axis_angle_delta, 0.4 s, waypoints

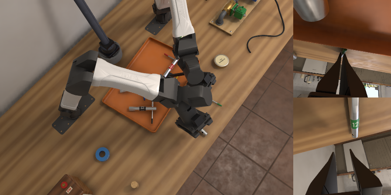R 499 -77 68, 62 -8 -78, 14 99 1, 32. L 428 83 13, 63 5 -77, -9 100 -1, 5. Camera 583 -318 947, -31 25 -92, 77 64 -9

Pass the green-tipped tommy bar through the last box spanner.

right position: 0.1 0.3 0.1; rotation: 0.83 -0.38 -0.41 0.6
left position: -1.1 0.2 1.2; rotation: 0.23 0.97 -0.04 0.9; gripper: 0.0
